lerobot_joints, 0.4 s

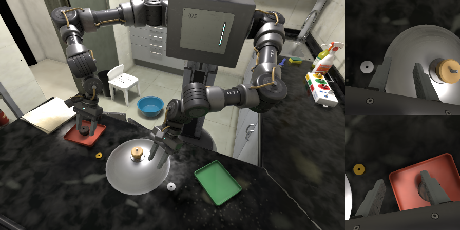R joints 84 56 -107 105 -55 -33 -40, 558 -408 840, 44 -12 -89, -14 -99 6, 61. L joints 73 2 -82 74 -62 -37 -63, 630 -59 867, 46 -25 -85, -48 -88 0, 38. Torso joints 734. Camera 958 59 1418, -72 -15 -68, -26 96 6
{"right_j1.pos": 83.8, "right_j2.pos": 55.8, "right_j3.pos": -107.1, "right_j4.pos": 105.4, "right_j5.pos": -55.2, "right_j6.pos": -33.1, "right_j7.pos": -39.8, "right_grip.pos": 56, "left_j1.pos": 72.5, "left_j2.pos": 2.4, "left_j3.pos": -81.7, "left_j4.pos": 73.7, "left_j5.pos": -62.4, "left_j6.pos": -37.4, "left_j7.pos": -62.6, "left_grip.pos": 35, "t1.pos": 733.9}

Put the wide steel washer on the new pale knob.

{"right_j1.pos": 86.7, "right_j2.pos": 47.3, "right_j3.pos": -108.8, "right_j4.pos": 97.1, "right_j5.pos": -55.1, "right_j6.pos": -23.4, "right_j7.pos": -54.9, "right_grip.pos": 56, "left_j1.pos": 68.8, "left_j2.pos": 8.2, "left_j3.pos": -84.2, "left_j4.pos": 71.1, "left_j5.pos": -54.9, "left_j6.pos": -36.7, "left_j7.pos": -67.3, "left_grip.pos": 35, "t1.pos": 733.4}
